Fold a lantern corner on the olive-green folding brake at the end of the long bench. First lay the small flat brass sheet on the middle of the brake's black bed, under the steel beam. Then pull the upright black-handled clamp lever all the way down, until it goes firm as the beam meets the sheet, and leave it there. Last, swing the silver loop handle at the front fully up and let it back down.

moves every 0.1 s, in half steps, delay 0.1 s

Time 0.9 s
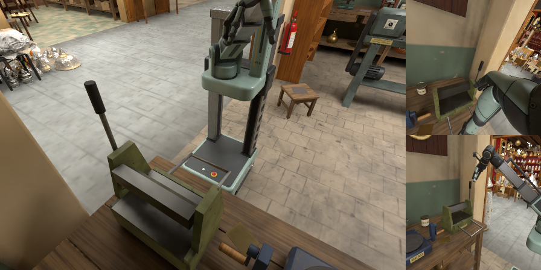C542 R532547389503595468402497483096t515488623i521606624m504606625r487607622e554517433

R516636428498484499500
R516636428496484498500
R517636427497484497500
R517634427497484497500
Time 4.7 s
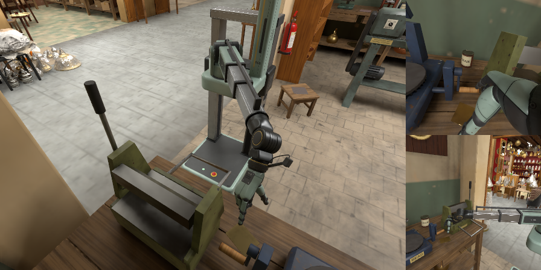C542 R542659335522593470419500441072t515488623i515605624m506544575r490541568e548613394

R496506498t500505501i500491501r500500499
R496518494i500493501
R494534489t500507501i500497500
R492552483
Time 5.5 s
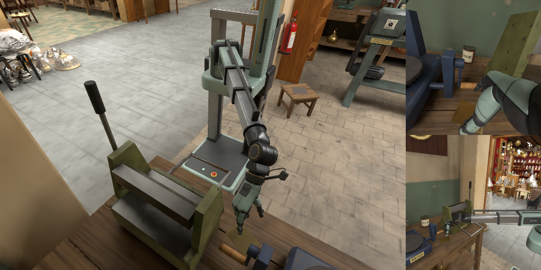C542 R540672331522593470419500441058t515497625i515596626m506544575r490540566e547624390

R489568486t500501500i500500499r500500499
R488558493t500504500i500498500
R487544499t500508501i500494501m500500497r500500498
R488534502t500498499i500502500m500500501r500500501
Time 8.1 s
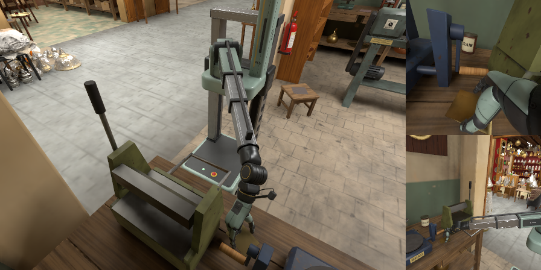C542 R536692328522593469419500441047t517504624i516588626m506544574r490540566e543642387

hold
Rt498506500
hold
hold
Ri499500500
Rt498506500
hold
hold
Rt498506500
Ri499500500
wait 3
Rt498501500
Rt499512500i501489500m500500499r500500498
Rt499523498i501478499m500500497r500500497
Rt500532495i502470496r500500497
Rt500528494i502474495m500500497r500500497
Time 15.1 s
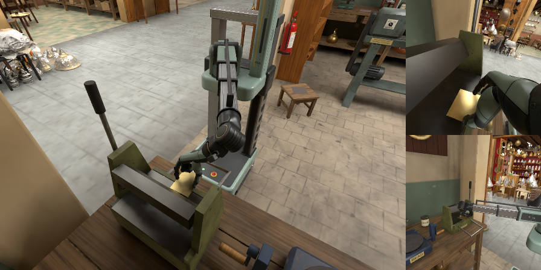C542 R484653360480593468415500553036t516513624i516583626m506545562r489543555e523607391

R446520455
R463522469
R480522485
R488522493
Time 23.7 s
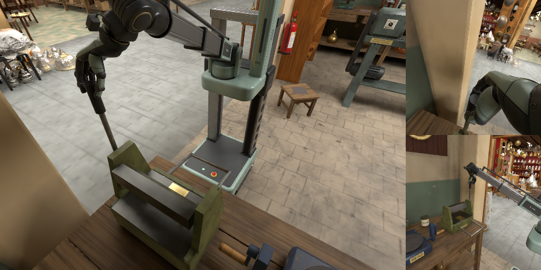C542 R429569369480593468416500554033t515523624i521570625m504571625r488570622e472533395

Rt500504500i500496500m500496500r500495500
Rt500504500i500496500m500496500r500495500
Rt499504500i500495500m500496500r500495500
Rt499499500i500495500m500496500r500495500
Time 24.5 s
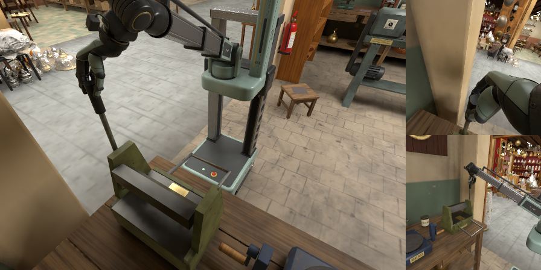C542 R429569369480593468416500554021t515528624i521562625m504565625r488559622e472533395

R502500510t502526490i499487495m500493497
R508500521497500501500t503528489i500484494m501491497
R522502540494500504500t503531487i499482493m501490496
R534504558491502505500t503532486
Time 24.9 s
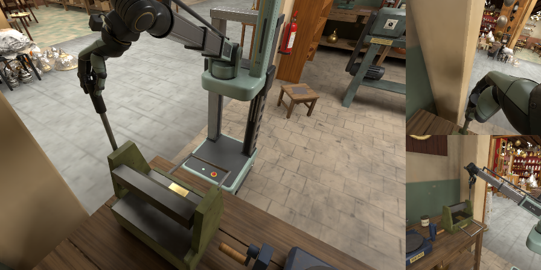C542 R430569370480592467415500553019t516530624i522562625m504565625r488560622e473534396

R545512576489502506500
R552522590488500508500
R558534597485500509500
R560544598485500509500
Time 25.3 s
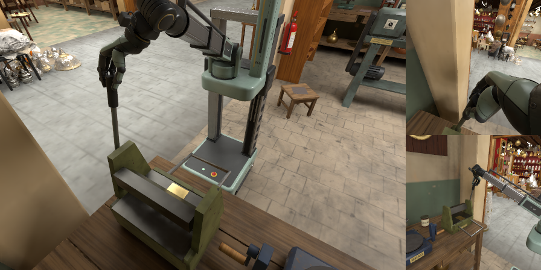C542 R438571383475589461416500554019t516530624i520562625m504565625r488560622e482538410

R557554595485502509500
R552564590487502510500
R550572585487500510500
R546580579485500509500
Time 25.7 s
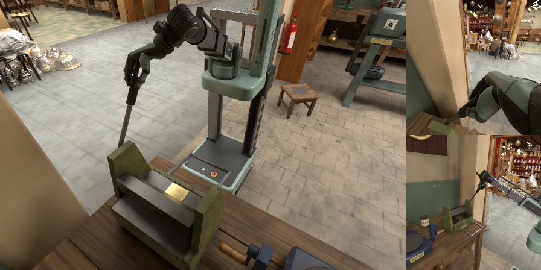C542 R448580399469583453416500554019t516530624i520562625m504565625r488560622e494549430

R542588573486500507500
R537594564486500507500
R530590552488500508500
R523582543489500506500t501529487m500488495
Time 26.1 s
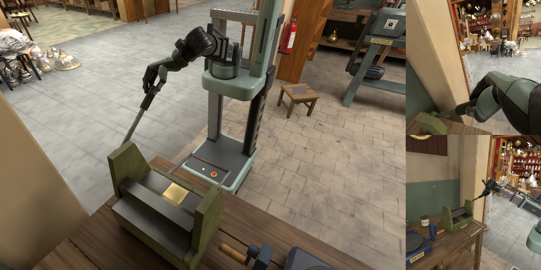C542 R456595412465576445416500554017t517532623i520561625m504566625r488560622e504566448

R516566529491500505500
R509550519
R505536513497500501500t500529487i500485494m501486494r500494498
R504530511497500501500
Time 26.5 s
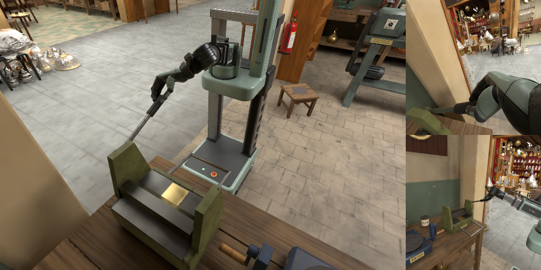C542 R459606417462571441416500554014t518533623i520558624m503565625r488560622e509579457

R503526508t499529488m501485494
R501526507500502500500
R502526505501502498500t500531487i499484494m501489496
hold
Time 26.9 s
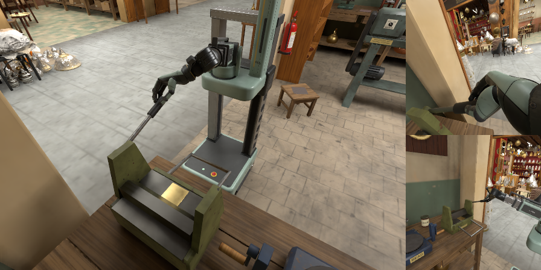C542 R460607418461569439416499554014t520533623i522558624m504565625r487556621e510582459

hold
hold
R496500498500500500500
hold
R496502498
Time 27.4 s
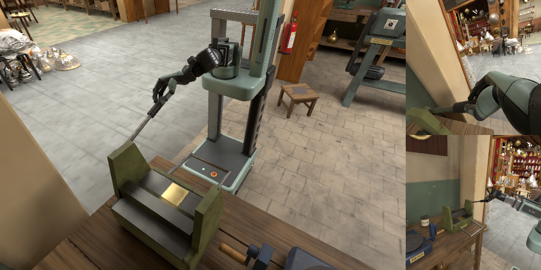C542 R460607418460568439415499553009t523537622i523558624m505565626r487556621e510583459

Rt496525488m500487495r501496499
R498500499500500500500
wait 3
R498500499500500500500
hold
hold
Rt495525488i498486494r501497499
hold
Rt496514495i499492497m501493498r500498499
Rt500501500i500499500m500499500r500499500
Rt500499500i500501500m500501500r500500499
Ri500501500r500501500
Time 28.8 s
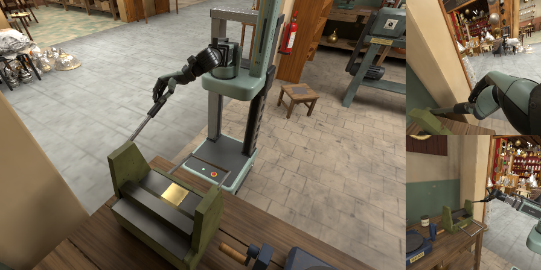C542 R460607418460567438415499553009t523537623i522557624m503566626r487556622e510583460

Rt499499500i500501500
Rt499499500i500501500m500501500r500501500
R498500499t499495500i500504500m500504499r500505500
Rt495487501i500511500m500508499r500513500
Rt493482501i500517500m501509499r501516499
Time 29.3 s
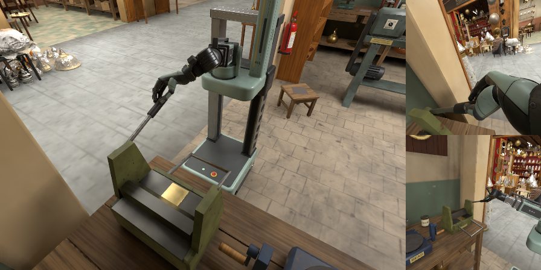C542 R460607418460568438415499553015t523535623i522560625m503568626r487559622e510583460

Rt494486501i499513500m501508500r501513500
Rt496493501i499506501m500503500
Rm500499500
R499500502501500498500
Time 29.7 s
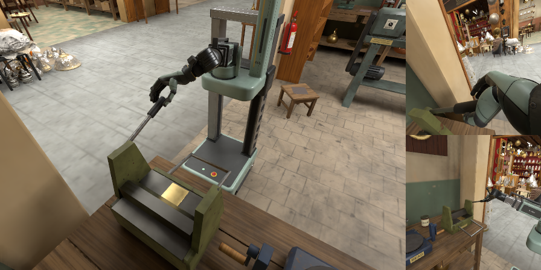C542 R460607418460568438415499553045t516517624i522576625m504578625r488576621e510583460

R498502504504502495500m500499500
R500486504505502493500
R501454503504500495500
R520432489508490501500
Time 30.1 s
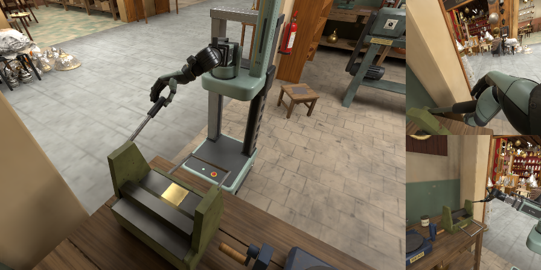C542 R460607418461570440416499554044t515517625i521576626m504576625r488577622e510582459

R553440469518472510500
R584468447525456517500
R600496437530444522500
R597528442532442523500
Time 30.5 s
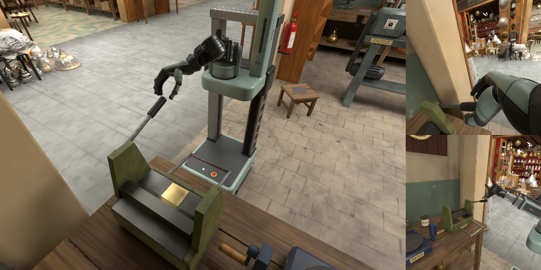C542 R469597414466574441409491541044t515517625i521576626m504576625r488577622e516574458

R588564458532440523500
R577596474532442523500
R565620487530442522500
R557632494531446520500
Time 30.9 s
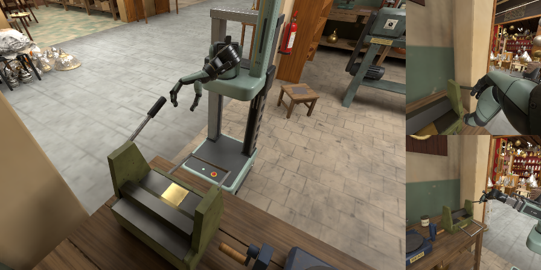C542 R486607406475581447404472503044t515517625i521576626m504576625r488577622e526582459

R553640499531446520500
R553640499529446519500
R553642499529446519500
R555640500530446517500
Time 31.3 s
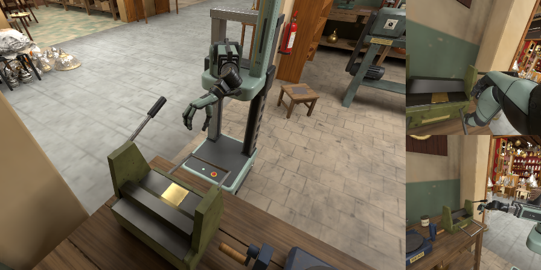C542 R496632405480587455414463465044t515517625i521576626m504576625r488577622e529601465

R555640500531446518500
R551634498530450517500
R539624495524460515500
R527610494518470510500
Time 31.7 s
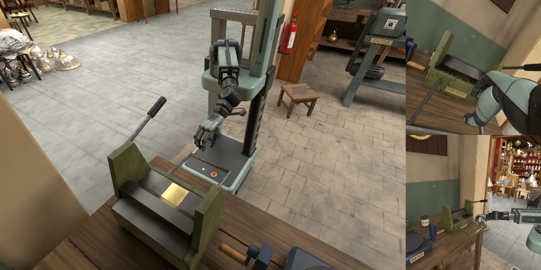C542 R507657405482592466436462433044t515517625i521576626m504576625r488577622e531618468

R512596492511480505500
R502584490506488501500
R495578487
R492568488
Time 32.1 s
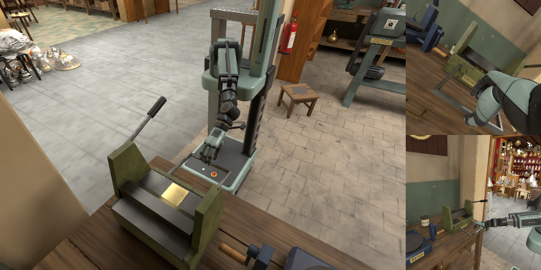C542 R510676404481594471449465421044t515517625i521576626m504576625r488577622e531631466

R491554490
R493534495
R497516497
R498504499
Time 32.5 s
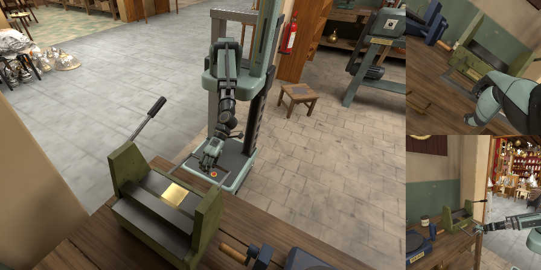C542 R509686402482594471449466421044t515517625i521576626m504576625r488577622e530640464

hold
hold
Rt500504500i500496500m500497500r500497500
Rt500505500i500494500m500495500r500495500
Rt499505500i500494500m500495500r500495500
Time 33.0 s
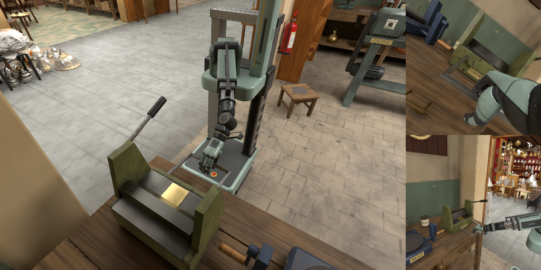C542 R509687402482594471449466421040t516519625i521574626m504575625r488575622e530640464

Rt499505500i500494500m500495500r500495500
Rt500504500i500494500m500495500r500495500
Rt500505500i500494500m500495500r500495500
Rt500505500i500494500m500495500r500495500
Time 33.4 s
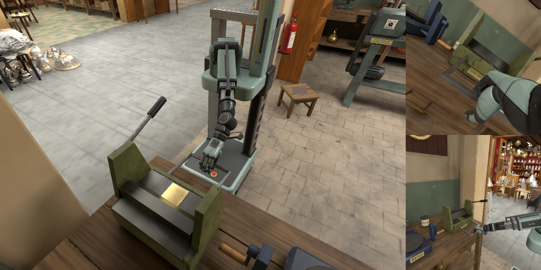C542 R509687402482594471449466421027t515525625i521566626m504568625r488568622e530640464

Rt500505500i500494500m500495500r500495500
Rt500505500i500494500m500495500r500495500
Rt500505500i500493500m500495500r500495500
Rt500505500i500493500m500495500r500495500
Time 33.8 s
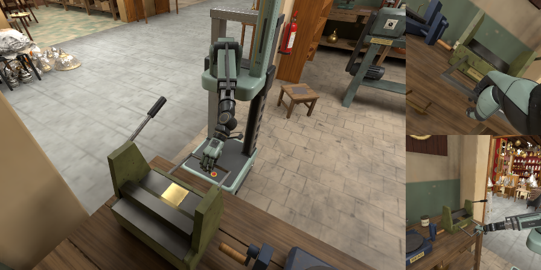C542 R509687402482594471449466421014t515531625i521558626m504561625r488562622e530640464

Rt500505500i500493499m500495500r500495500
Rt500505500m500495500r500495500
Rt500506500m500495500r500495500
R499496502t500506500m500495500r500495500
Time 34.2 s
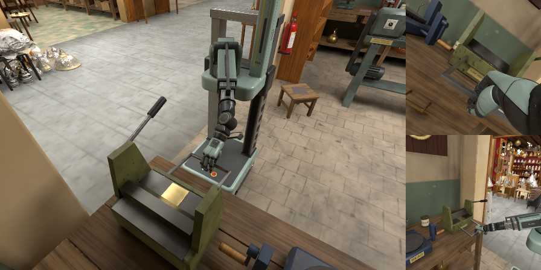C542 R509687402482594471449466421001t515537625i521551625m504555625r488555622e530640464

R501488503t500503499i499499500m500499500
R502474505t501516494i499491497m500496498
R503454508t503529486i498482492m501492495r500495500
R505432509t506538478i497475487m501489494
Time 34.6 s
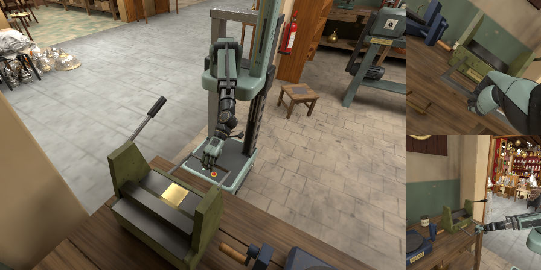C542 R510685402482594471449466421000t515541624i521551626m504550624r488551622e530639464

R503410508
R500396500
R492388492t505534480
R488388482
